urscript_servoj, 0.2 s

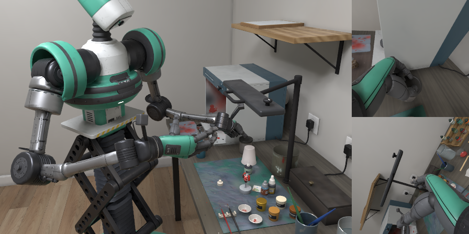R joints 10 32 -8 112 -75 50 -133, 452 -73 366, -19 97 15, 94 23 -26, 96, tips 15 -12 123, 21 106 124, 4 106 125, -13 107 122, -28 104 102. L joints -6 15 3 104 -40 -94 147, 372 481 88, 51 49 -71, 70 -71 2, 9, tips 15 -29 124, 16 -62 124, 6 -43 72, -10 -40 64, -21 -39 58. Torso joints 327. Camera 890 -748 708, -56 74 -37, 81 59 -4
servoj([0.1729, 0.5660, -0.1475, 1.9515, -1.3161, 0.8782, -2.3300]) # right
rq_move(0) # right
set_thumb([0.015, -0.012, 0.123]) # right
set_index([0.021, 0.106, 0.124]) # right
set_middle([0.004, 0.106, 0.125]) # right
set_ring([-0.013, 0.107, 0.122]) # right
set_little([-0.028, 0.104, 0.102]) # right
servoj([-0.1065, 0.2654, 0.0548, 1.8087, -0.6901, -1.6474, 2.5578]) # left
rq_move(232) # left
set_thumb([0.015, -0.029, 0.124]) # left
set_index([0.016, -0.062, 0.124]) # left
set_middle([0.006, -0.043, 0.072]) # left
set_ring([-0.010, -0.040, 0.064]) # left
set_little([-0.021, -0.039, 0.058]) # left
set_torso([0.327])

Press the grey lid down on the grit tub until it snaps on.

servoj([0.1758, 0.5652, -0.1505, 1.9501, -1.3185, 0.8772, -2.3282]) # right
servoj([-0.1091, 0.2593, 0.0516, 1.7851, -0.6945, -1.6294, 2.5757]) # left
rq_move(217) # left
set_thumb([0.016, -0.026, 0.124]) # left
set_index([0.015, -0.068, 0.125]) # left
set_middle([0.006, -0.044, 0.074]) # left
set_ring([-0.010, -0.040, 0.065]) # left
set_little([-0.021, -0.039, 0.059]) # left
